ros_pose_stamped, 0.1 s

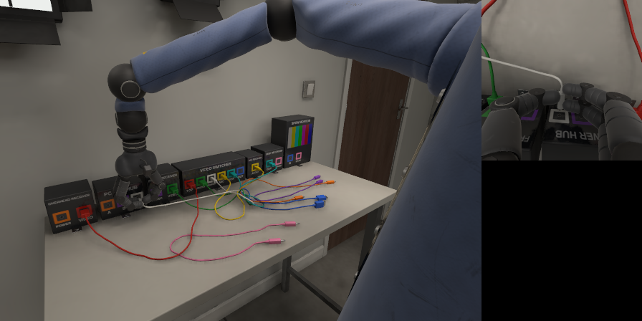R 821 86 43, 9 0 -100, -3 100 0, 2, tips 0 -14 159, 15 10 158, -15 12 160. Base. Camera 82 250 423, 77 -55 -33, -58 -81 0
pose: {position: {x: 0.8210, y: 0.0857, z: 0.0429}, orientation: {x: -0.016, y: 0.999, z: 0.000, w: 0.044}}
gripper: {position: 0.0025}
thumb: {thumb_x: 0.0000, thumb_y: -0.0138, thumb_z: 0.1585}
index: {index_x: 0.0152, index_y: 0.0100, index_z: 0.1582}
middle: {middle_x: -0.0152, middle_y: 0.0123, middle_z: 0.1604}
base: {forward: 0.0000, left: 0.0000, turn_left: 0.000}

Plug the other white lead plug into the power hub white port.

pose: {position: {x: 0.8322, y: 0.0873, z: 0.0425}, orientation: {x: -0.012, y: 0.999, z: 0.001, w: 0.052}}
gripper: {position: 0.0000}
thumb: {thumb_x: 0.0000, thumb_y: 0.0082, thumb_z: 0.1430}
index: {index_x: 0.0152, index_y: -0.0050, index_z: 0.1492}
middle: {middle_x: -0.0152, middle_y: -0.0087, middle_z: 0.1480}
base: {forward: 0.0000, left: -0.0001, turn_left: -0.001}
